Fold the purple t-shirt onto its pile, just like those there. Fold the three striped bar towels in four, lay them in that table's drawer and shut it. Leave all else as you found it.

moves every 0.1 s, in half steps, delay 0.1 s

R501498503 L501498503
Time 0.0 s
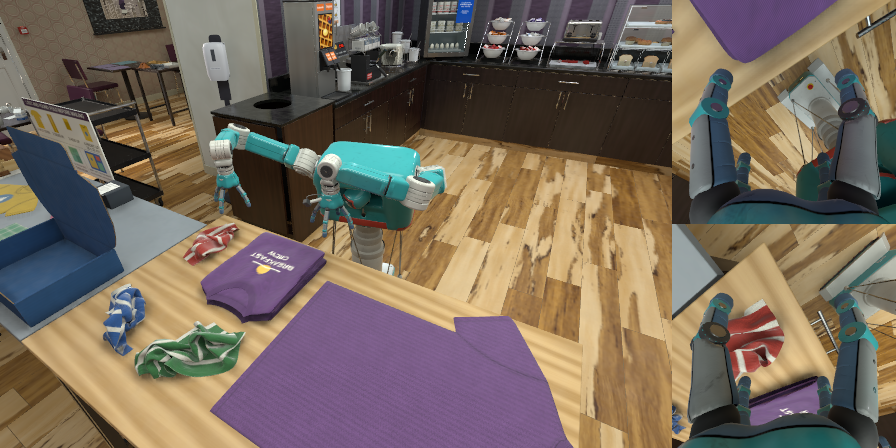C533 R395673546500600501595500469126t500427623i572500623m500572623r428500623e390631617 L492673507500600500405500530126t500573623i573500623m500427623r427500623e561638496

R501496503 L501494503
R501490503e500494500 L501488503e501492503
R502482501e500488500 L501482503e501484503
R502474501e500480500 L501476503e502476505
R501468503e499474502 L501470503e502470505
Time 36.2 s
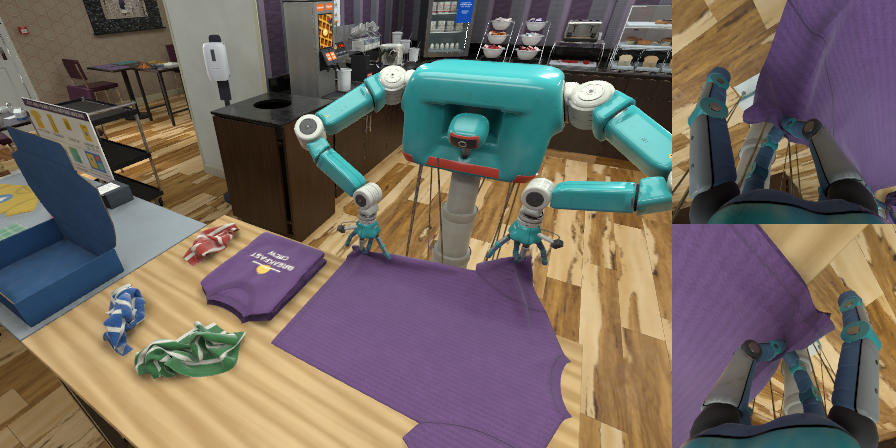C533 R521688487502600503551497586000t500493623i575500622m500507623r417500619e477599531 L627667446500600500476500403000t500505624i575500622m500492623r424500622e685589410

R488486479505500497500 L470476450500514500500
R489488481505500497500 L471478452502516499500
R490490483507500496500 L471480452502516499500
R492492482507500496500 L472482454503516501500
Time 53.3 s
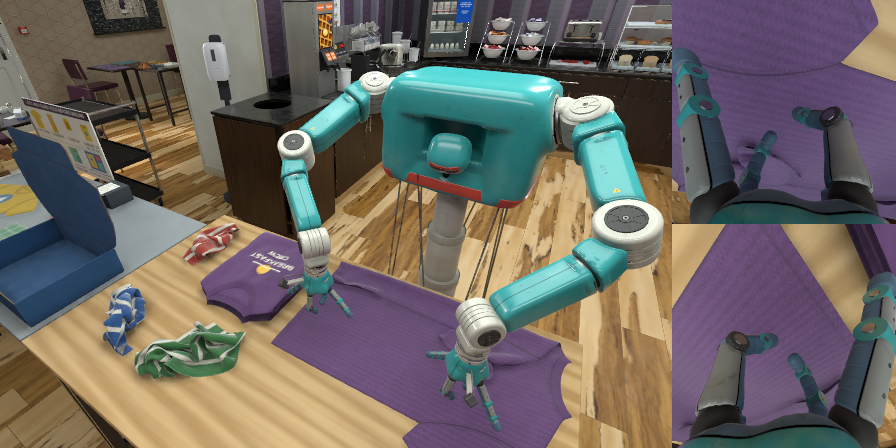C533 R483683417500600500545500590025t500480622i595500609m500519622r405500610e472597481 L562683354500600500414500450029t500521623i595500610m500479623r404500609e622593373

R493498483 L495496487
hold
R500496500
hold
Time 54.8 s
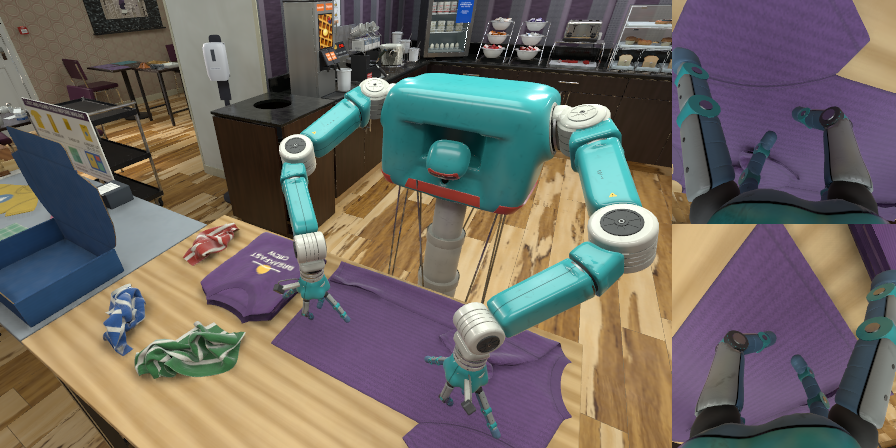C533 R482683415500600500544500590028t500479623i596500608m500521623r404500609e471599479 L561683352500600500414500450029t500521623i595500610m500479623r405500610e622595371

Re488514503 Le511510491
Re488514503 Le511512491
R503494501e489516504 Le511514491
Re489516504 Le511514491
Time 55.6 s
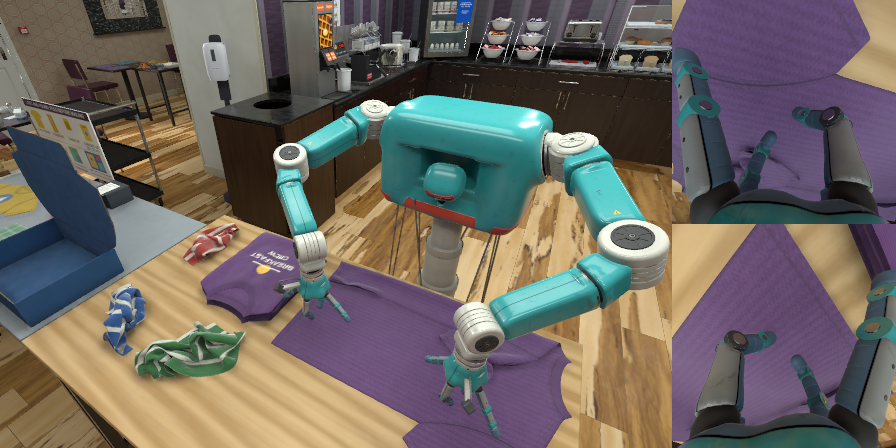C533 R482683415500600500545500590028t500479623i596500608m500521623r404500609e465606481 L561683352500600500414500450029t500521623i595500610m500479623r405500610e626602368

Re490518503 Le510518494
Re490520503 Le509518495
Re490520503 Le509520495
Re492520502 Le509520495
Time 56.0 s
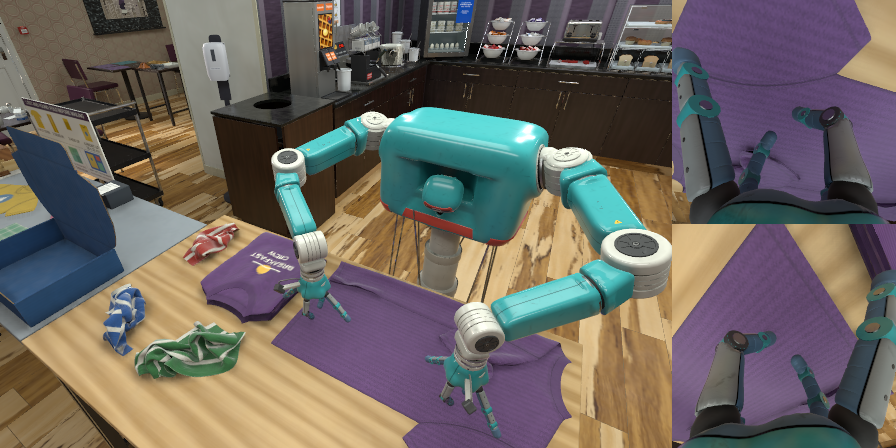C533 R482683415500600500545500589028t500479623i596500608m500521623r404500609e463610482 L562683352500600500414500450029t500521623i595500610m500479623r405500610e628606366

Re492520502 Le507520496
R501496502500498500500e492520502 Le507520496
Re494520501 Le507520496
Re494518501 L500498500e506518499
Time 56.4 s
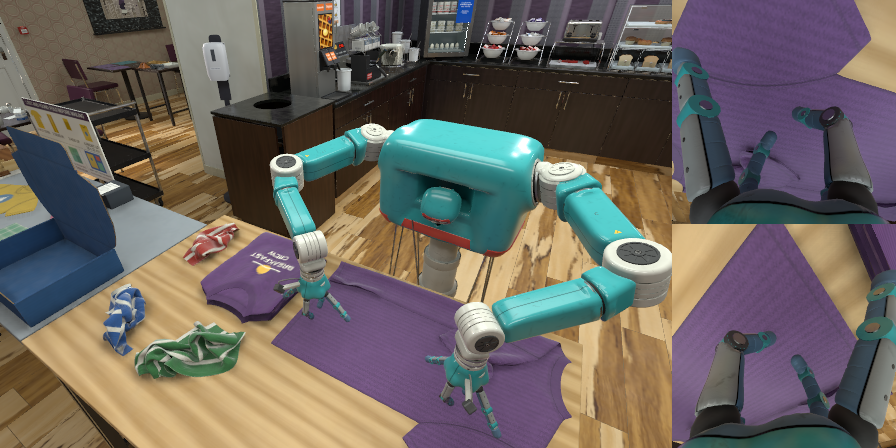C533 R482683415500600500544500590028t500479623i596500608m500521623r404500609e462615482 L562683352500600500414500450029t500521623i595500610m500479623r405500610e630610365

Re496514500 Le503514498
Re496514500 L501498502e504514500
R501500502e497512499 Le503512498
Re499510498
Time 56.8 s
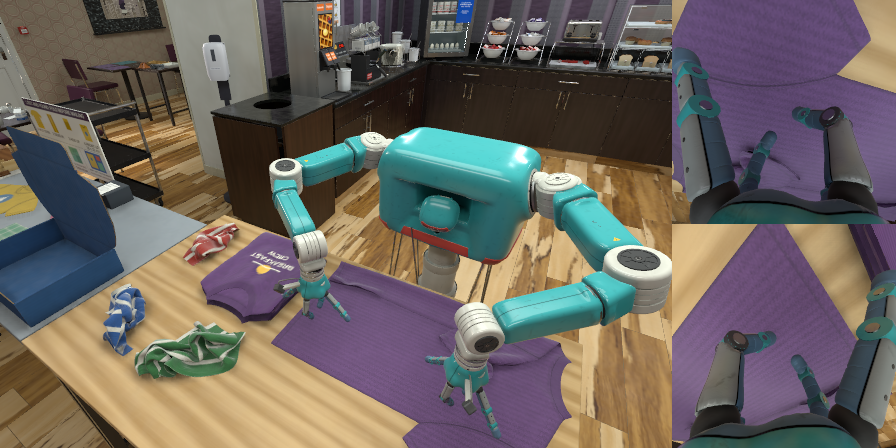C533 R482683415500600500544500590028t500479623i596500608m500521623r404500609e461617483 L561683352500600500414500450029t500521623i595500610m500479623r405500610e631613365

Re498508501 L501500502e502506499
Le502510499
hold
hold
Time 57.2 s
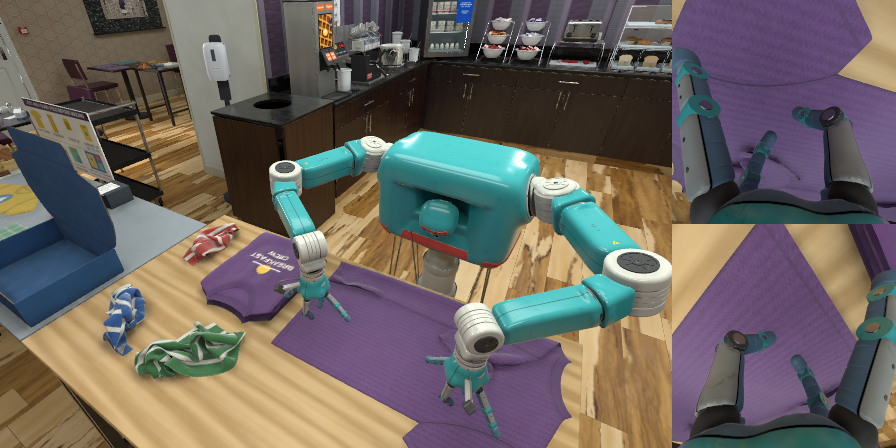C533 R482683415500600501544499590028t500479623i596500608m500521623r404500609e460619483 L562683352500600500414500450029t500521623i595500610m500479623r405500610e631614365

hold
hold
hold
R493500488500502500500 L492498486500502500500
R484500477 L482498469
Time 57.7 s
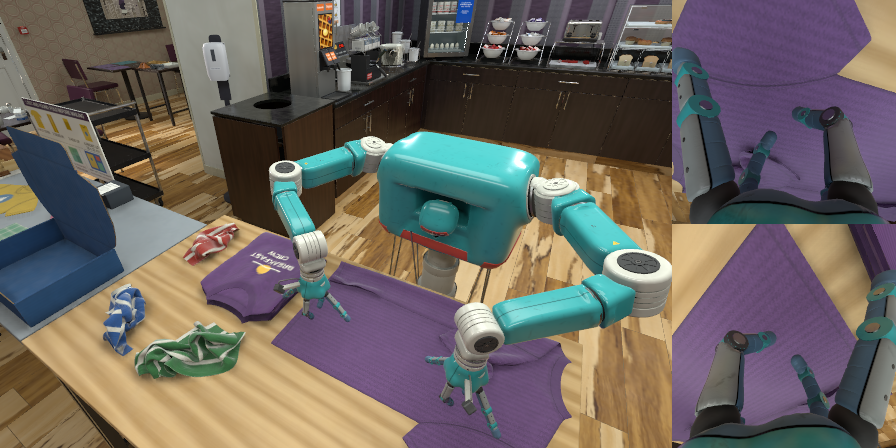C533 R482683414500600500544500590028t500479623i596500608m500521623r404500609e461619482 L561683352500600500414500450029t500521623i595500610m500479623r405500610e630614365

R476500468500504500500 L474502455500504500500
R473502465498504501500 L469504451
R473506465498504501500 L469506451498504501500
R476508468500504500500 L470506453498504501500
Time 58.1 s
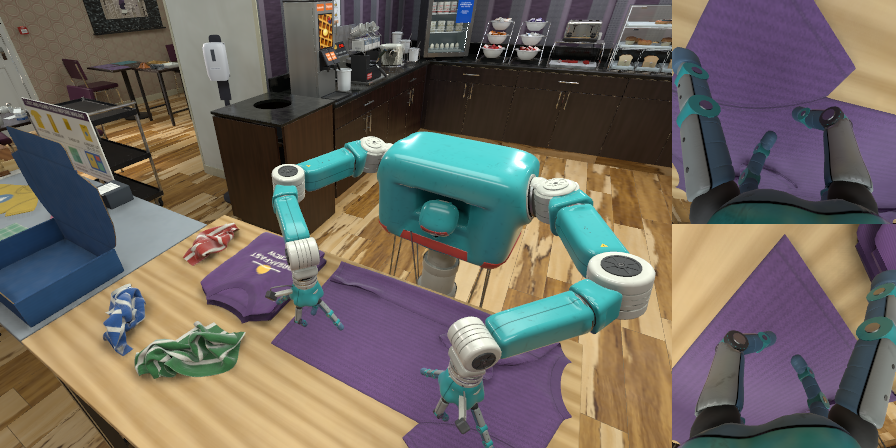C533 R476684407500600500547500589028t500479623i596500608m500521623r404500609e464620477 L555684342500600500412500452029t500521623i595500610m500479623r405500610e621617366

R478510471500504500500 L472510456500504500500
R480512474498504501500 L475512461500504500500
R483516480498504501500 L477514465
R485518483500504500500 L481516467498502501500
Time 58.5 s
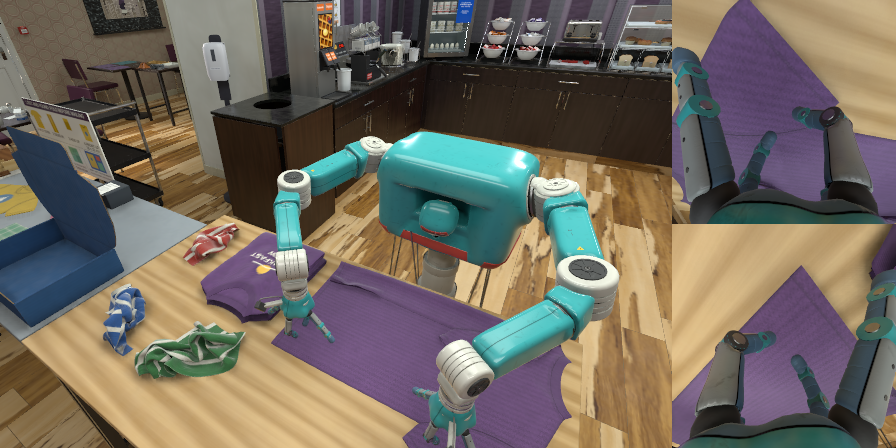C533 R472687401500600500549500587028t500479623i596500608m500521623r404500609e469623472 L549687333500600500411500455029t500521623i595500610m500479623r405500610e609622370

R487526487 L484526472
R491532489 L488532479
R494530494 L490530487
R496522498 L495522491e446522539
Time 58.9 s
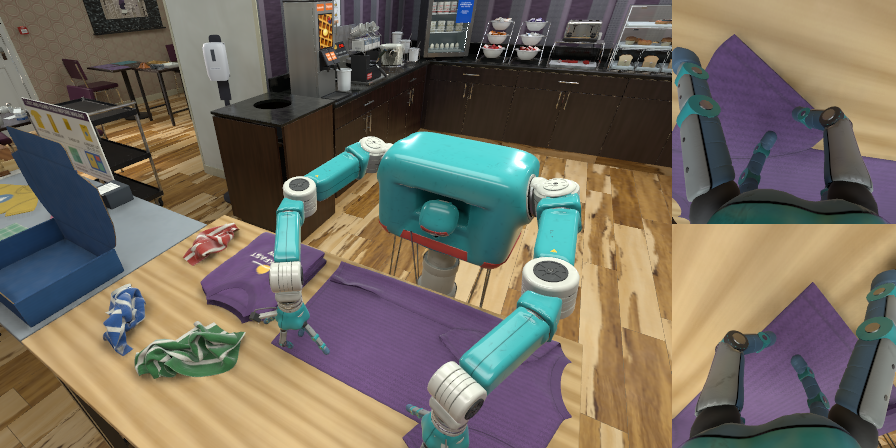C533 R469693397500600500550500586028t500479623i596500608m500521623r404500609e473627468 L546693327500600500411500455029t500521623i595500610m500479623r405500610e597628377

R498510501 L498510497
hold
hold
hold
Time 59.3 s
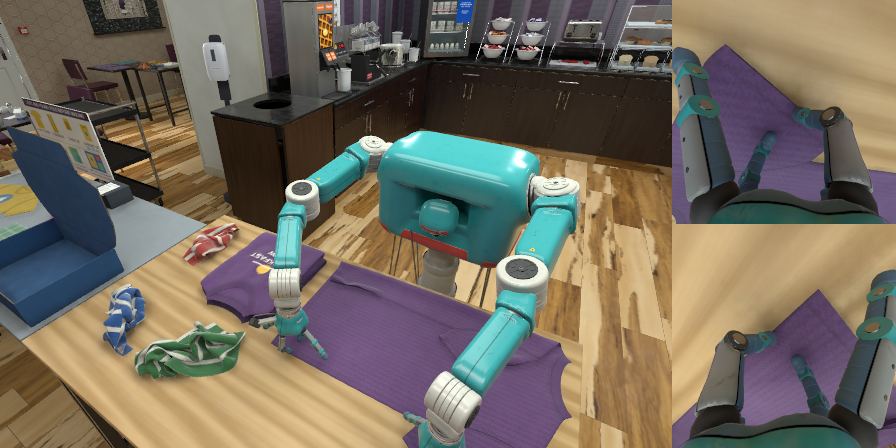C533 R468696397500600500550500586028t500479623i596500608m500521623r404500609e474628468 L545696326500600500411500455029t500521623i595500610m500479623r405500610e592629381

hold
R501498502 L501498502
R501500502 L501502502
R501502502 L501504502
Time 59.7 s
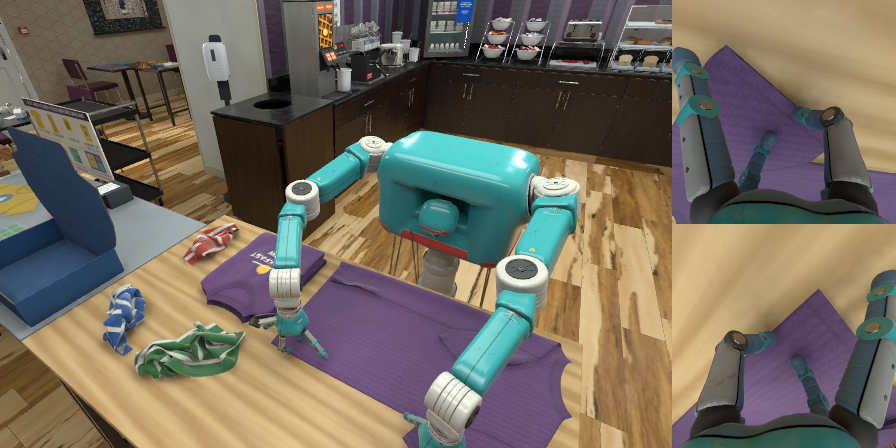C533 R468696397500600500550500586028t500479623i596500608m500521623r404500609e474628468 L545696326500600500411500455029t500521623i595500610m500479623r405500610e591630381

R501504502 L502504503
R502504499
R502504499
hold
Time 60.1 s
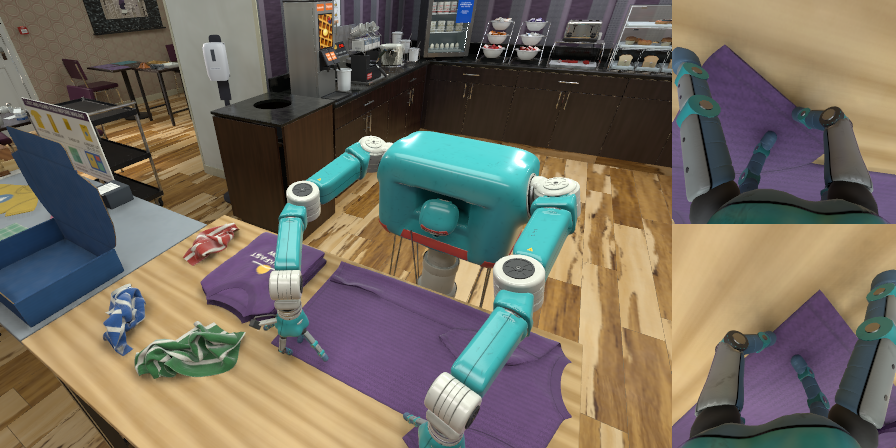C533 R469697397500600500550500586027t500479623i596500608m500520623r404500609e474628468 L545696326500600500411500455029t500521623i595500610m500479623r405500610e591630381

R501502502m500501501
Rm500502501 L501504502
R501504502t500499501
hold
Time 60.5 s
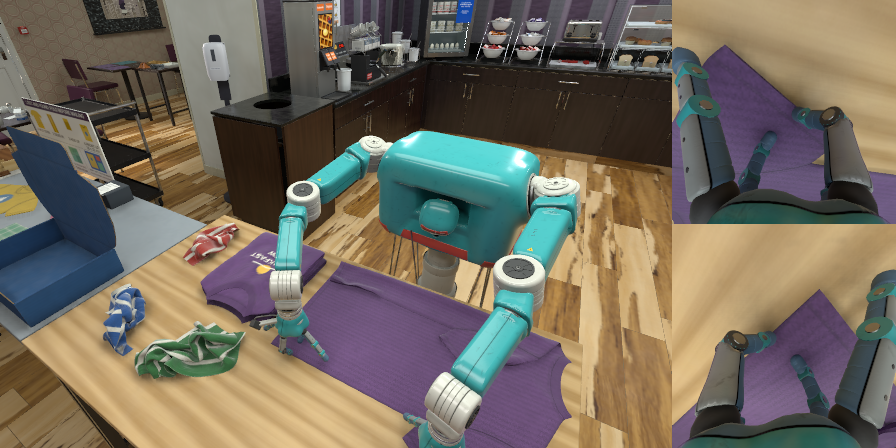C533 R469697397500600500550500586027t500479623i596500608m500520622r404500609e474629468 L545696326500600499411499455029t500521623i595500610m500479623r405500610e590630382

Lt500501501m500499501
Rm500503502
hold
Rt500504500m500498501 Lt500497500i501500499m500503500
Rt500505500m500496501 Lt500495500m500505500
R500502500t500505500 Lt500495500
Rt500505500m500496500 Lt500495500m500505500
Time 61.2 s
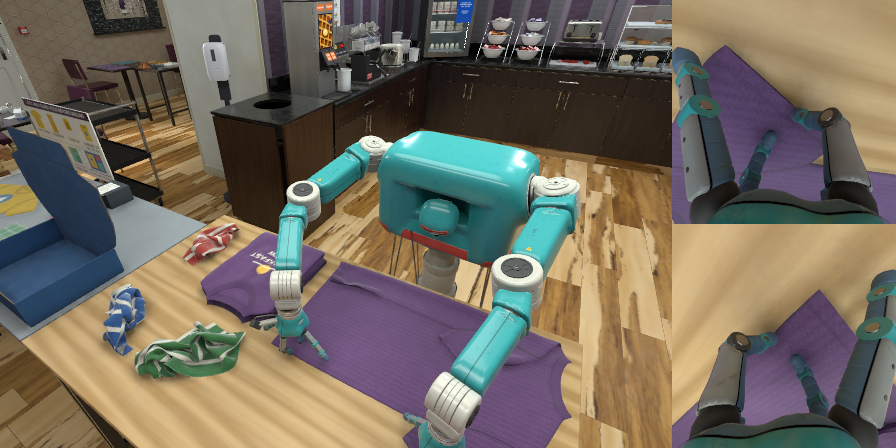C533 R469697397500600500550500586021t500483623i596500608m500517623r404500609e474629468 L545696326500600499411499455022t500517623i595500610m500482623r405500610e590630382

R498504501t500505500m500495500 Lt500496500m500505500r499500499
Rt500505500 Lt500496500
Rt500505500m500496501 Lt500496500m500505500
Rt500505500m500496501 Lt500496500m500505500r498500498
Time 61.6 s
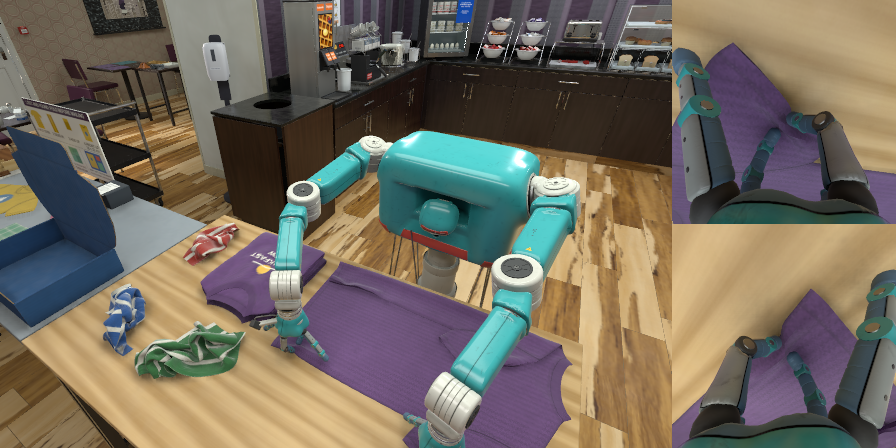C533 R469697397500600500550500586010t500489623i596500608m500513623r404500609e474629468 L545696326500600499411499455012t500512623i595500610m500486623r406500610e590630382

Rt500505500m500496500 Lt500496500
Rt500505500m500495500 Lt500496500m500505500
R498502501t500506500m500495500 Lt500496500m500505500
Rt500506499m500499500 Lt500496500m500501500
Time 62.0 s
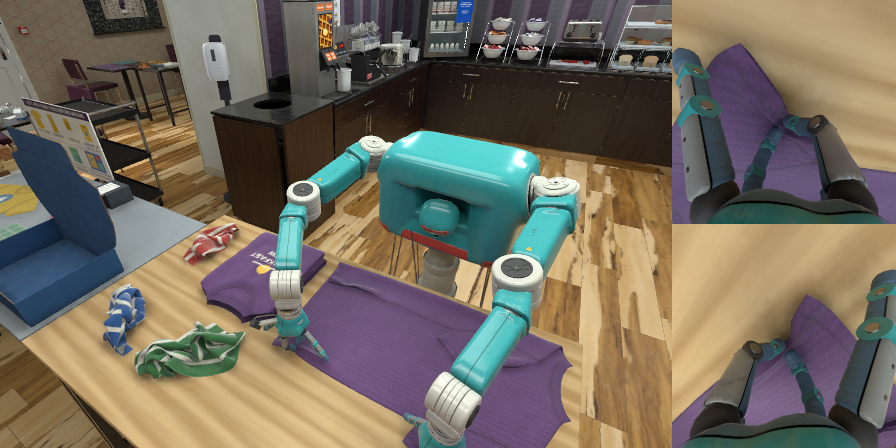C533 R469697397500600500550500586002t500494624i596500608m500509623r404500609e474628468 L545696326500600499411500455004t500507623i595500610m500490623r406500611e590630382

Rt500507499m500500499 Lt500496500
Rt500511493i498500502m500485492r501500501 L501504502t500495500
R501504502t500519486i496500503m500472481r505500504 Lt500498500m500502499
Rt500524479i495500504m500463470 Lt500491494i500500499m500516491r499500499
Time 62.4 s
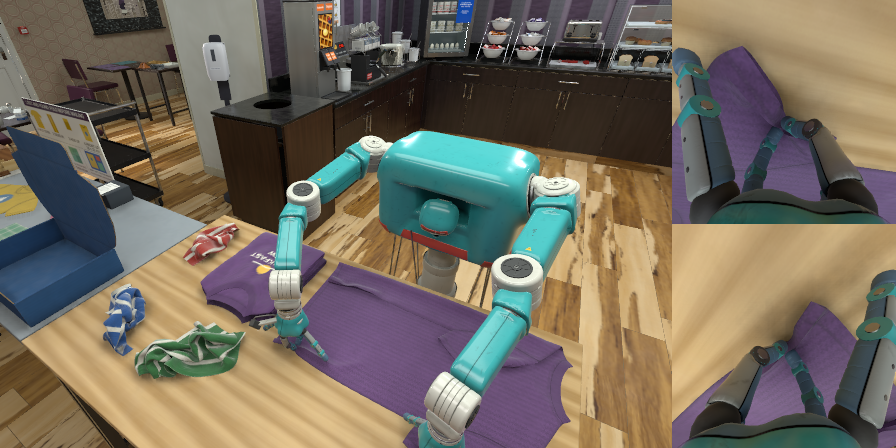C533 R468697397500600500550500586000t500497624i595500609m500510624r405500609e474628468 L545696326500600499411500455002t500504624i595500610m500489624r406500611e590630382

Ri495500504m500465471r505500504 Lt500483487i498500502m500529481r502500501
Rt500525480i495500504r505500504 Lt500477481i496500504m500535471r504500503
Ri495500504r505500504 Li495500504r505500504
Ri494500504r506500504 Li495500504m500534472r504500503
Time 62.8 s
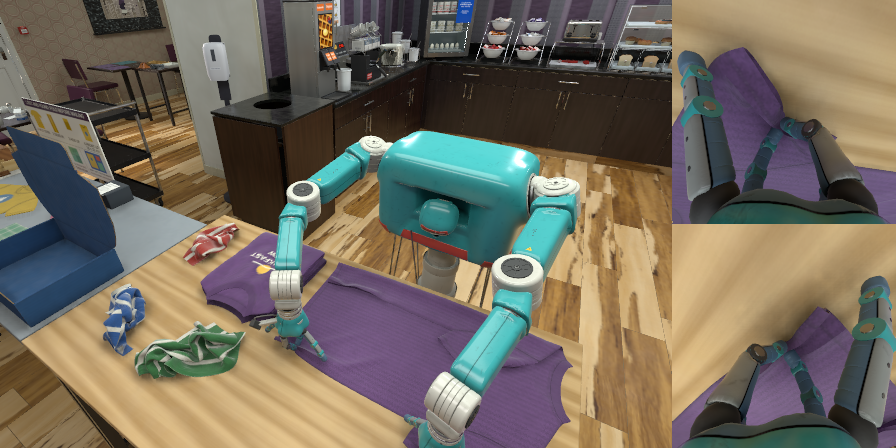C533 R469697397500600500550500586000t500496624i589500614m500509623r411500614e474629468 L545696326500600500411500455000t500503623i591500613m500490623r411500615e590630382

Ri494500504r506500504 Li495500503
Ri494500503r506500504 Lr502500501
R501504502i494500503r506500503 Li497500502
Ri494500503r504500502 Li495500503r501500501
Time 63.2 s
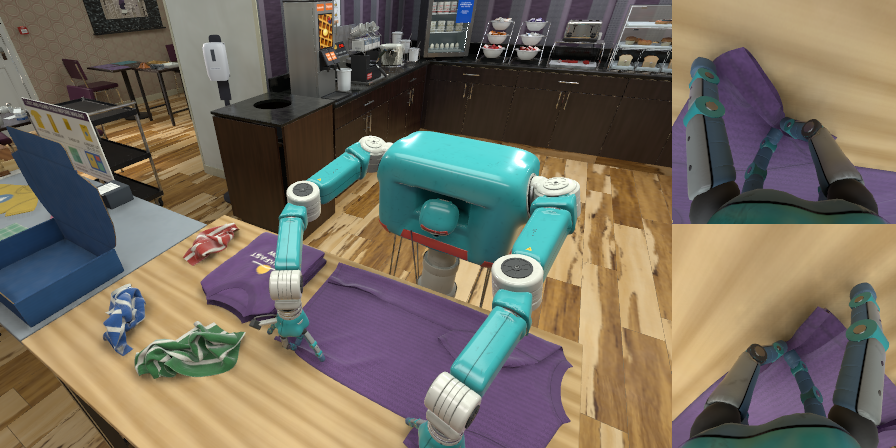C533 R469697397500600500550500586000t500496624i582500618m500509623r417500619e474629468 L545696326500600500411500455000t500503623i585500617m500490623r415500617e590630382

Ri495500502 Lr503500502
Ri496500502r503500501
Ri497500502 Li498500501r501500501
Rr503500501 L503504501i498500501
Rr502500501 Li498500501
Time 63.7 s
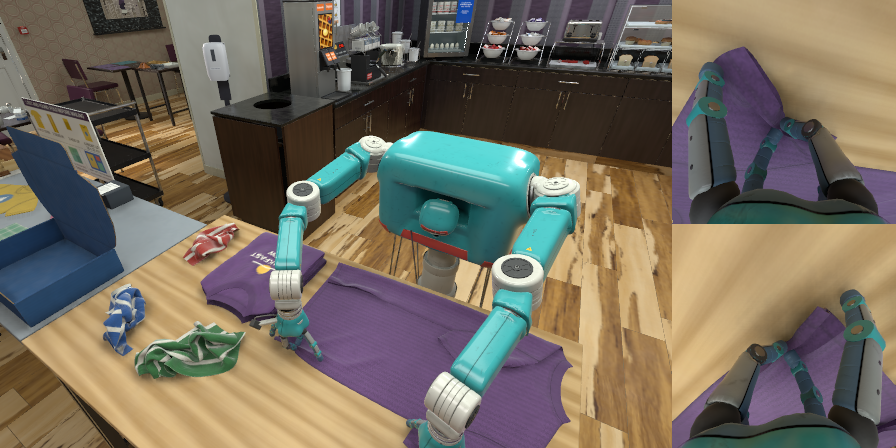C533 R469697397500600500550500586000t500496624i576500622m500509623r423500621e474628468 L545696326500600500411500455000t500503623i580500620m500490623r417500619e590630382

R499502503 Li498500501r499500499
Li498500501
hold
Lr502500501
Li499500500r504500502
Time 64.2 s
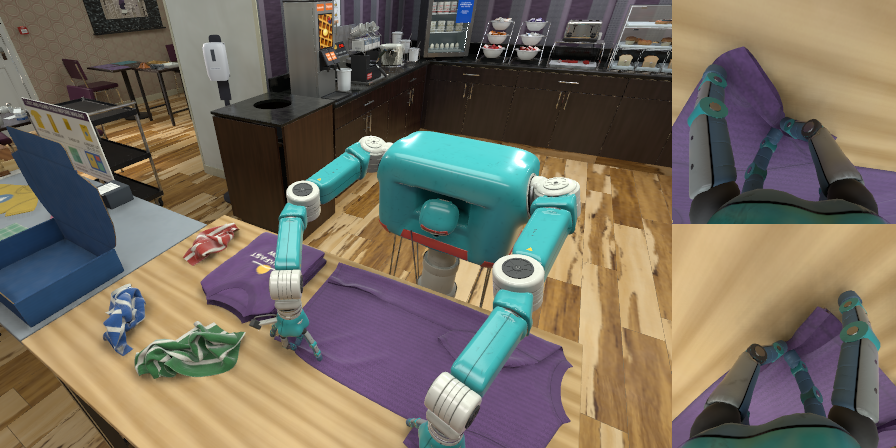C533 R469697397500600500550500586000t500496624i575500622m500509623r424500622e474628468 L545696326500600500411500455000t500503623i577500621m500490623r419500619e591630382

hold
L501502502i499500500r503500502
R502494503 L502490503500498500500i498500501r503500502
R503486505 L506476506500496500500
R505476509 L511458510501494502500r501500500
R508468514 L512444516501492502500r499500499
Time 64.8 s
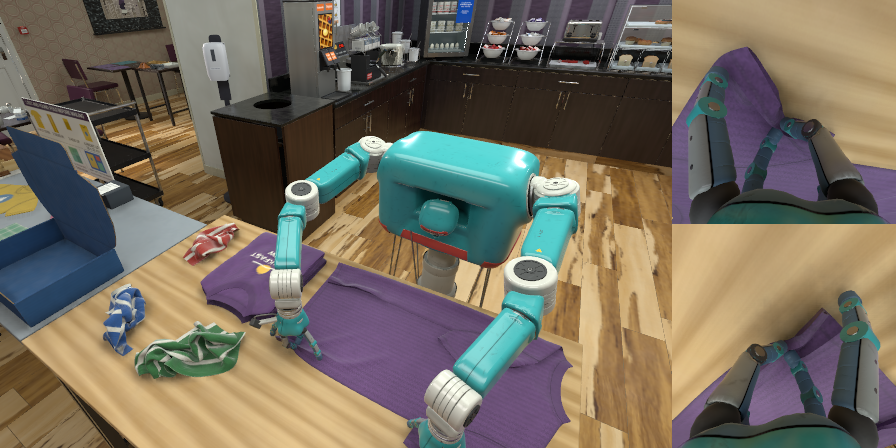C533 R469696398500600500550500586000t500496624i575500622m500509623r424500622e472627469 L546693327500600500412500453000t500503623i576500622m500490623r422500621e600626375

R507468517 L512442521500488500500r499500499
R509472516498500501500 L513446522500488500500r501500500
R509476516497500502500 L518450527502486499500r503500501
R510478517497500502500 L520450530502482499500
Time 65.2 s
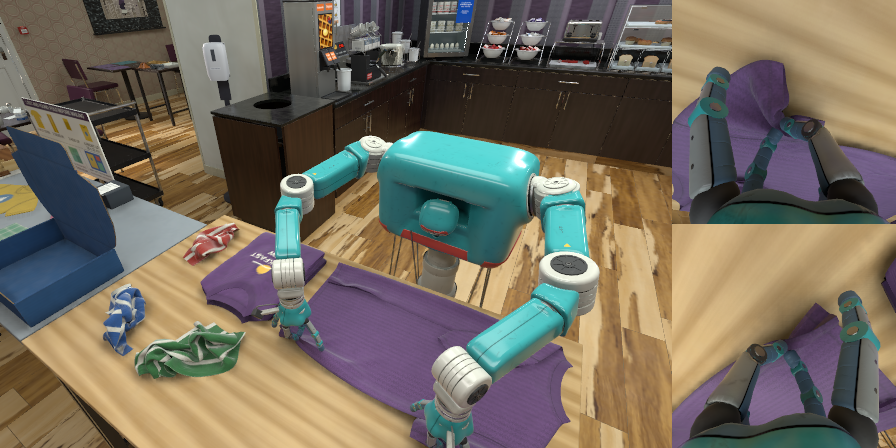C533 R471690401499600499550501586000t500496624i575500622m500509623r424500622e468623473 L548682331500600500416500446000t500503623i575500622m500490623r422500621e610617369

R513480518495500503500 L523450535500480500500r502500501
R514482520495500503500 L525454539500482500500
R512484521495500503500 L526458540500482500500
R510486522495500503500 L527464542500480500500
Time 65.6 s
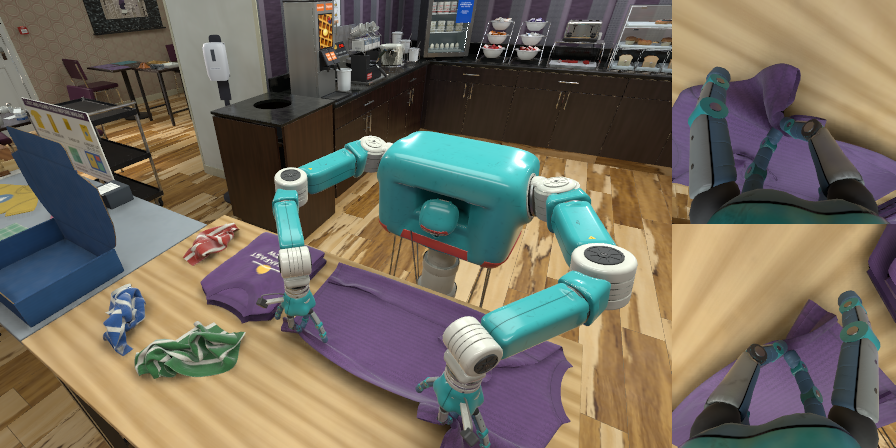C533 R473686405497600496550505586000t500496624i575500622m500509623r424500622e463621478 L553672339500600500424500435000t500503623i575500622m500490623r424500622e621610367

R512490521495500503500 L527468542501480502500
R512492521493500504500 L528472544503480501500
R511494519493500504500 L529474546502480499500
R511494519493500504500 L530476547499480498500
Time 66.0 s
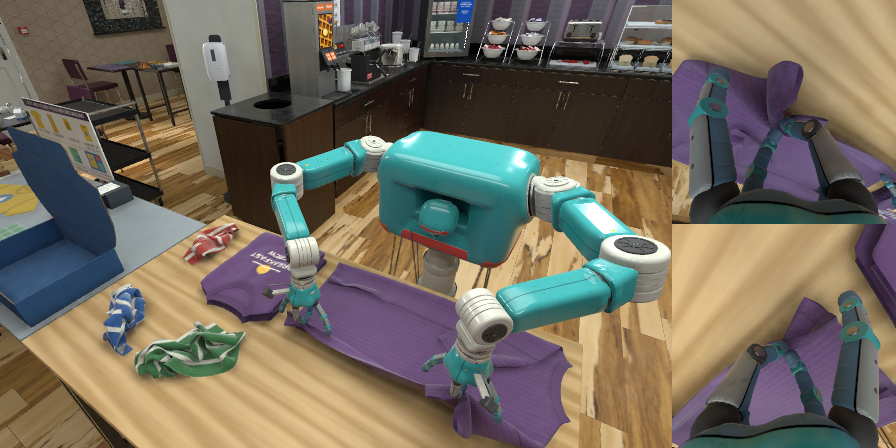C533 R475684409495599491550511586000t500496624i575500622m500509623r424500622e460619483 L559666348499600500435500424000t500503623i575500622m500490623r425500622e630605366

R511494519493500504500 L529480546500480500500
R510494517495500503500 L527484542500482500500
R508496514495500503500 L522488533502486499500
R506498510 L517492525502490499500
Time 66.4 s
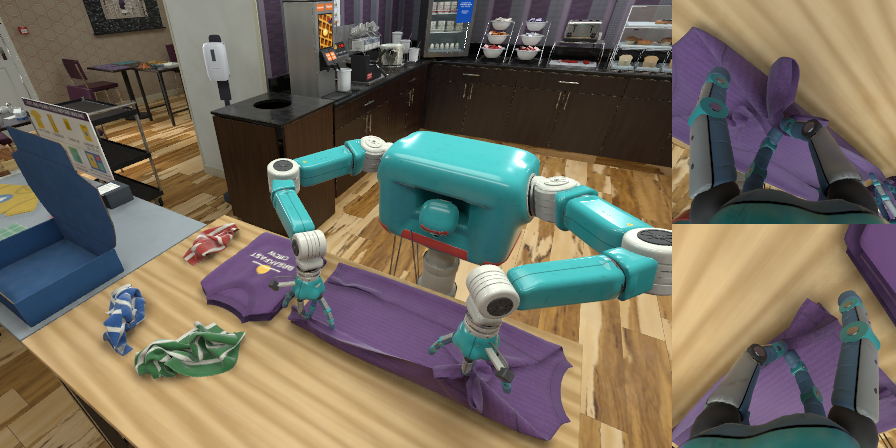C533 R477684412492599486550516585000t500496624i575500622m500509623r424500622e458618487 L565663357499600500446499416000t500503623i575500622m500490623r425500622e637602366

R503498505498500501500 L512496516500494500500
hold
R501496502
hold
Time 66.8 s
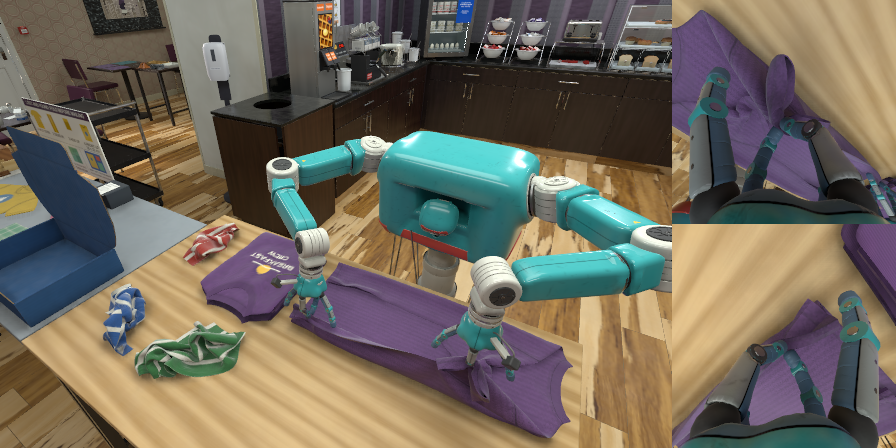C533 R478684413491598485550517585000t500496624i575500622m500509623r424500622e457618488 L567662360500600500449500414000t500503623i575500622m500490623r425500622e638601366

hold
hold
hold
R501498502e502496499 Le497494499
Re502492499 L499498503
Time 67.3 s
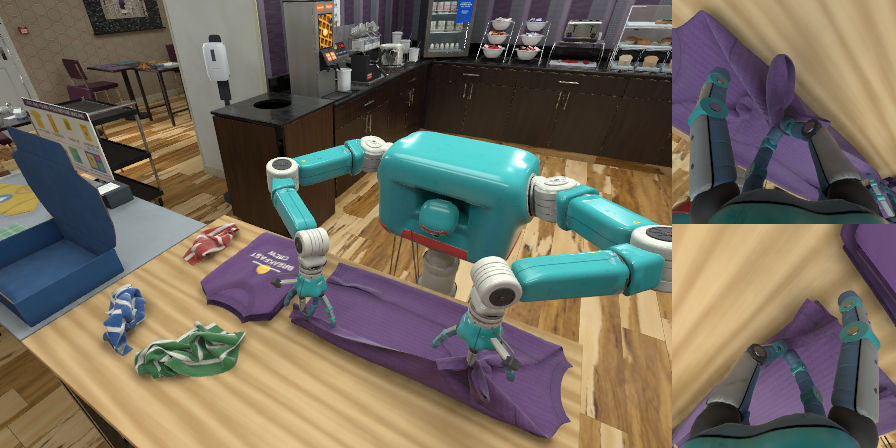C533 R478684413491599485550517585000t500496624i575500622m500509623r424500622e458618488 L567662360500600500449500414000t500503623i575500622m500490623r425500622e638601366

Re503492498 Le498488501
R501500502e503494498 Le497488499
R500498500e503488498 L500496500e497486499
Re503488498 Le497486499
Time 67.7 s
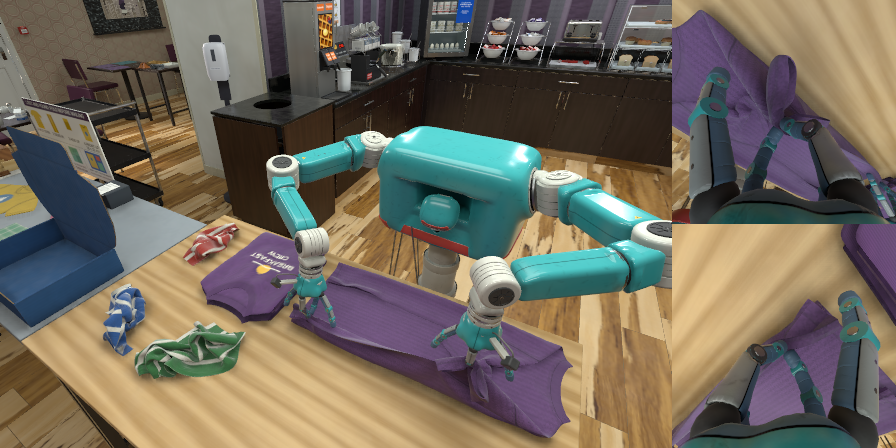C533 R478684413491599485550517585000t500496624i575500622m500509623r424500622e458615487 L566662360500600500449500414000t500503623i575500622m500490623r425500622e638598366

Re505488497 Le497484499
Re506484499 Le497482499
Re506484499 Le496482500
Re506484499 L501500502e496482500
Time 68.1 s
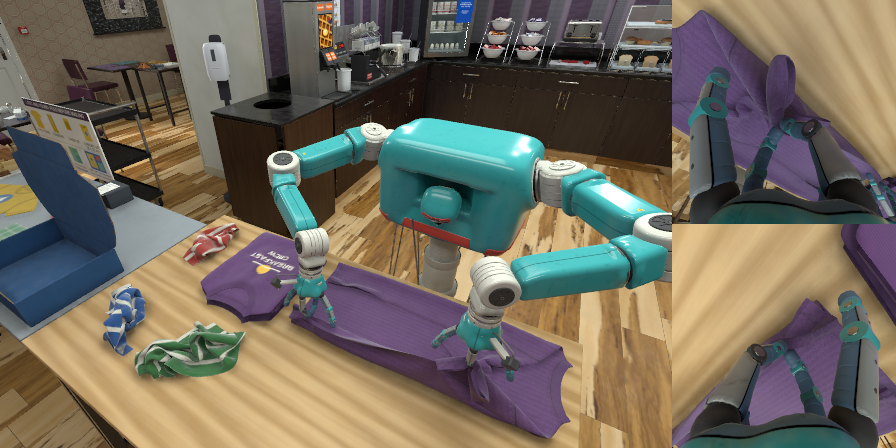C533 R478684413491598485549517585000t500496624i575500622m500509623r424500622e459612487 L566662360500600500449500414000t500503623i575500622m500490623r425500622e637594366

R501500502e508484498 Le496482500
Re510482497 Le496478500
Re510482497 Le494478501
Re510482497 Le494478501
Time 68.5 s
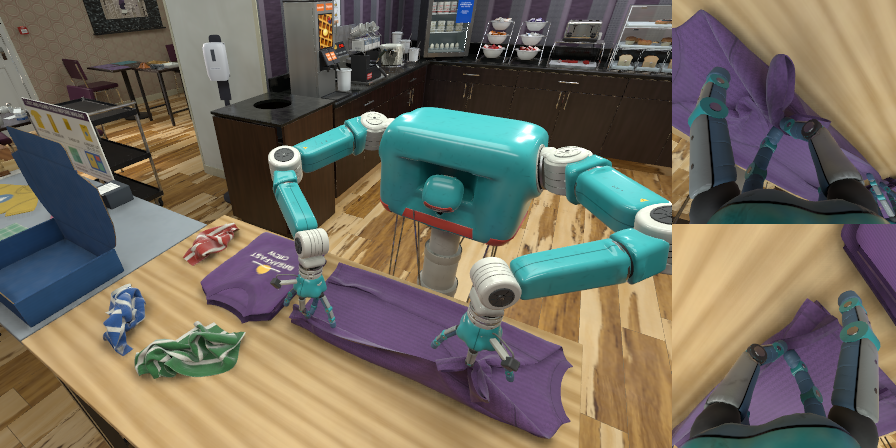C533 R478684413491599485549517585000t500496624i575500622m500509623r424500622e461608486 L566663360500600500449500414000t500503623i575500622m500490623r425500622e636589366

Re510482497 Le494480501
Re510482497 Le494480501
Re510482497 L501496502e494482501
Re510484497 Le494482501
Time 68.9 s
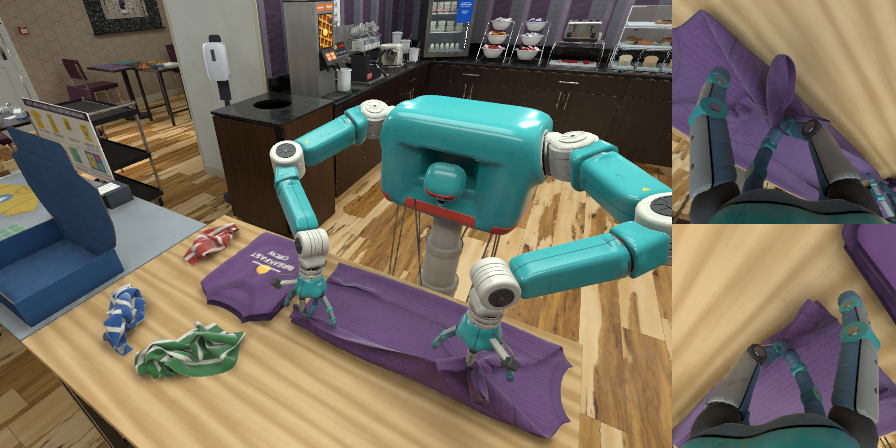C533 R478684413491599485549517585000t500496624i575500622m500509623r424500622e463604485 L566663359500600500449500414000t500503623i575500622m500490623r425500622e634585366

Re510486497 Le494482501
Re510486497 Le494484501
Re511486496 Le495486503
R501496502e512484497 Le494484501
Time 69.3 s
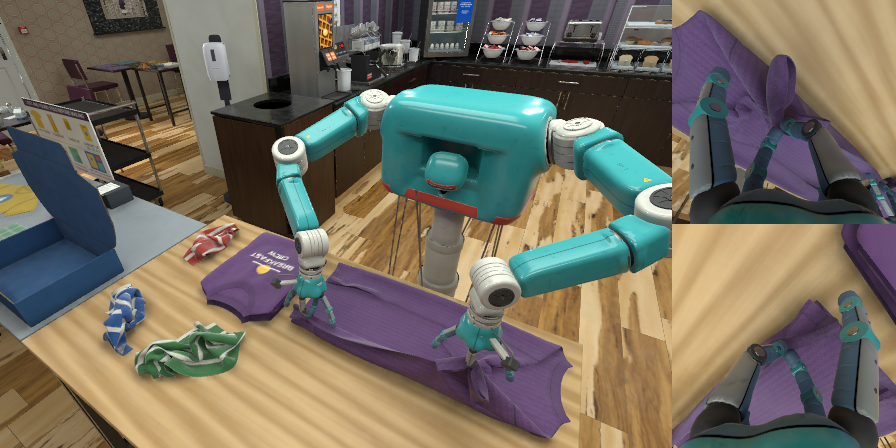C533 R478684413491599485549517585000t500496624i575500622m500509623r424500622e466601484 L566663360500600500449500414000t500503623i575500622m500490623r425500622e633581366

R501496502498502501500e514484496 L501496502e492482502
Re513486495 Le495484503
Re511488496 Le495488503
Re508492498 Le497492502
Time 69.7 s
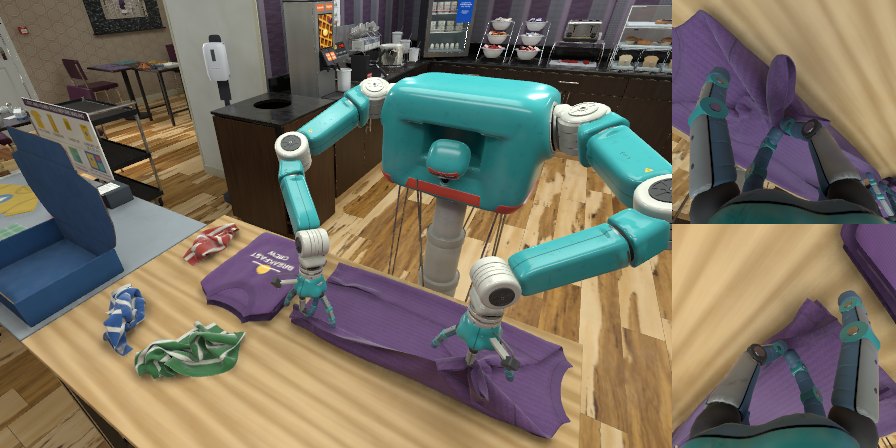C533 R478684413491598485550518585000t500496624i575500622m500509623r424500622e468598484 L566663360500600500449500414000t500503623i575500622m500490623r425500622e631578367

Re506494499 L501496502e498492501
Le498494501
R501494502
hold
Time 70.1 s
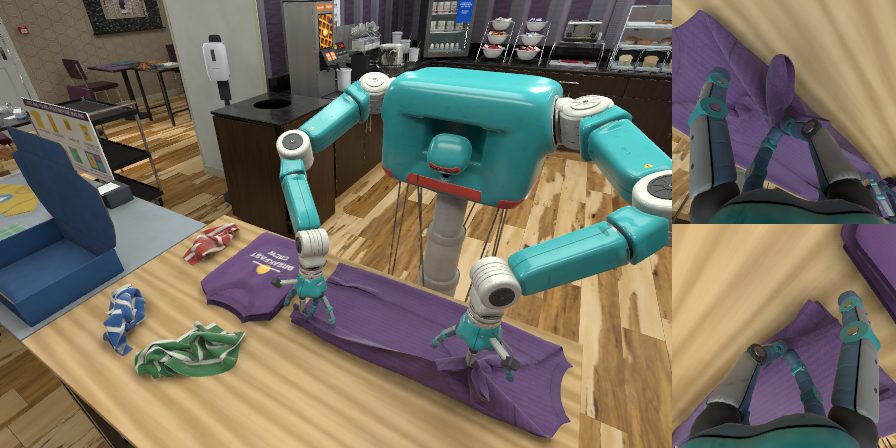C533 R478684413491598485550518585000t500496624i575500622m500509623r424500622e469597483 L566663360500600500449500414000t500503623i575500622m500490623r425500622e631577367

L501494502
hold
hold
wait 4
R503498505497500502500 L508500514497494502500
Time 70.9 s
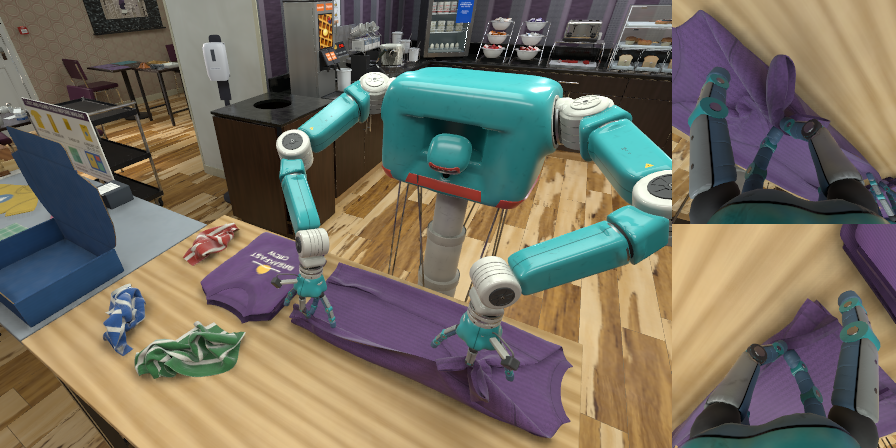C533 R478684413491598485550518585000t500496624i575500622m500509623r424500622e469597483 L566662360500600500449500414000t500503623i575500622m500490623r425500622e631577367

R505498509493500504500 L516504528493488504500
R506498515490500506500 L522508538490484506500
R509498516488500507500 L525510543487482505500
R510500517486498508500 L526516545485482506500
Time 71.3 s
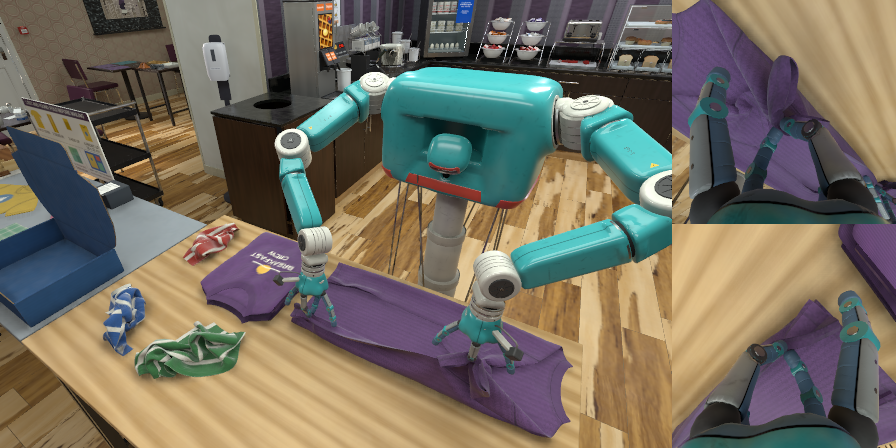C533 R479684415488597479549524584000t500496624i575500622m500509623r424500622e467597487 L570664365497600494457493410000t500503623i575500622m500490623r425500622e635577367

R509500516487498510500 L524518541485480506500
R510502517487500510500 L523522540485480506500
R510502517484500509500 L521524539484480505500
R510506517484500509500 L520528537481480504500
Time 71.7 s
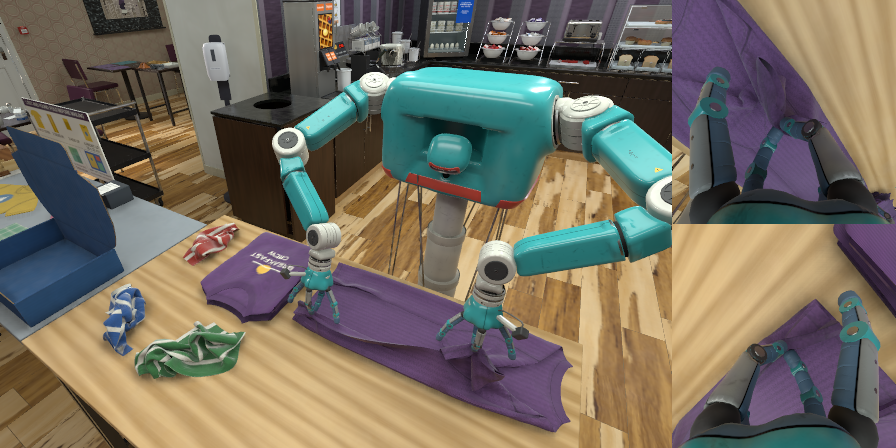C533 R481685418482593469547536581000t500496624i575500622m500509623r424500622e464598492 L575669374494598481471481406000t500503623i575500622m500490623r425500622e638581367

R510508517484500509500 L519532535480480505500
R507508517484500509500e499516522 L519534533480480505500e485542511
R509510516484500509500m500466472e501518521 L518536531481480504500
R509510516483500510500 L514538529479480503500
